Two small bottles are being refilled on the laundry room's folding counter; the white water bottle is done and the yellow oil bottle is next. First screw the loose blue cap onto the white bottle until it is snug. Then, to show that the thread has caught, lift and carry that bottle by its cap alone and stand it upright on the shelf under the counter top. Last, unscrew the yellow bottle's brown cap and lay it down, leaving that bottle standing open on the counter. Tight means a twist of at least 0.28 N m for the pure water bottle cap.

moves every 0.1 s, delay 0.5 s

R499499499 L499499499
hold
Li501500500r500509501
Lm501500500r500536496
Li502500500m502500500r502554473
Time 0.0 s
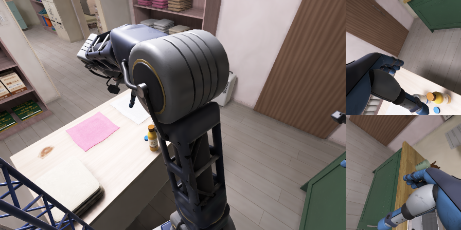C544 R619592311500600500590500543081t513490603i518589604m503590605r489590602e556524231 L475591367500600500410500457081t513510603i518411604m503411605r489410602e501526299

Lr502546457
Lr502523461
hold
Lr500501493
Lr500500495
R499502499 L499502499r500499496
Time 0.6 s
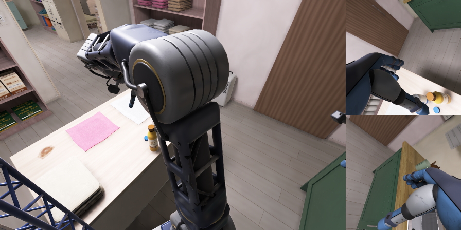C544 R619592311500600500590500543081t513490603i518589604m503590605r489590602e556524231 L475591367500600500410500457081t513510603i519411604m504411605r489444598e501526299

R499508499e500509500 L499508499e500509500
R500516499e500518500 L500516499e500518500
R500522499e500522500 L500522499e500522500
R499525499e501521501 L499525499e499521501
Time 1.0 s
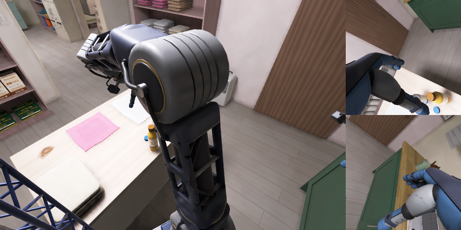C544 R619592311500600500590500543081t513490603i518589604m503590605r489590602e556524231 L475591367500600500410500457081t513511603i520411604m505411605r491467559e501526299

R499523499e501520501 L499524499e499521501
R499519500e500520500 L499520499e500520500
R499518500e500520500 L499518499e500520500
R499517499e499520499 L500516500e501520500
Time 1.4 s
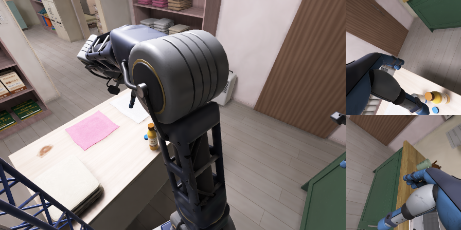C544 R621596309500600500590500544081t513490603i518589604m503590605r489590602e557527229 L476594365500600500410500456081t513511603i520411604m505411605r491466555e502529297

R500511499e499519498 L500511500e501519499
L499504499
hold
hold
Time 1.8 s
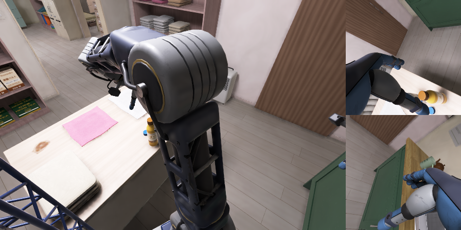C543 R619597309500600500590500544081t513490603i518589604m503590605r489590602e557527229 L475595364500600500410500456081t513511603i520411604m505411605r491466555e501529297

hold
R499500499
R496501502501499501500 Lt500492501i500508501m500508500
R487503509504495503500 L497501500500499500500t500488501m500512500
